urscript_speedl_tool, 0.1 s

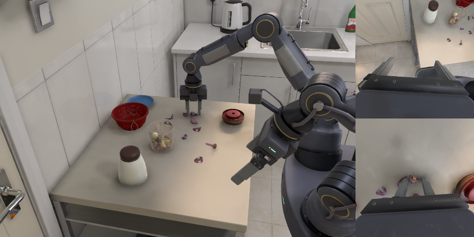R 44 713 1182, 0 100 0, 100 0 -4, 38. L 134 460 548, -49 84 24, 43 0 90, 110. Base. Camera 1610, -2 53 85, 100 3 0

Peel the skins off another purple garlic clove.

speedl(in_tool([-0.003, -0.001, -0.019, 0.00, 0.00, 0.00]), a=5) # right
rq_move(156) # right
speedl(in_tool([0.000, 0.000, 0.000, 0.00, 0.00, 0.00]), a=5) # left
rq_move(0) # left
set_base([0.000, 0.000, 0.00])
